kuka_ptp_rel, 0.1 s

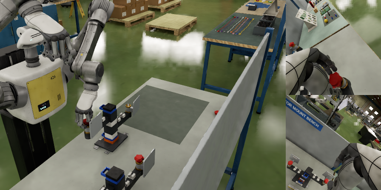R joints 128 71 -66 86 99 -106 47, 564 -278 624, 0 -1 -100, 100 0 0, 22, tips 15 24 122, 17 78 123, 7 47 80, -11 43 71. L joints 145 39 -115 124 138 -22 0, 442 -70 238, -3 17 -99, -19 97 17, 45, tips 14 -20 134, 26 -82 135, 7 -81 135, -11 -44 71. Torso joints 618. Base. Camera 1158 -797 940, -44 75 -50, 86 51 1

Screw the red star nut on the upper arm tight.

R: PTP_REL {A1 -0.02, A2 -0.05, A3 -0.02, A4 -0.05, A5 -0.02, A6 0.01, A7 -0.02}
R: GRIP(22.0)
L: PTP_REL {A1 -0.05, A2 0.01, A3 0.00, A4 -0.03, A5 0.01, A6 -0.02, A7 -0.05}
L: GRIP(41.0)
L: SET_thumb({thumb_x 0.1, thumb_y -2.9, thumb_z 0.0})
L: SET_index({index_x 0.0, index_y 3.3, index_z 0.0})
L: SET_middle({middle_x 0.0, middle_y 2.2, middle_z 0.0})
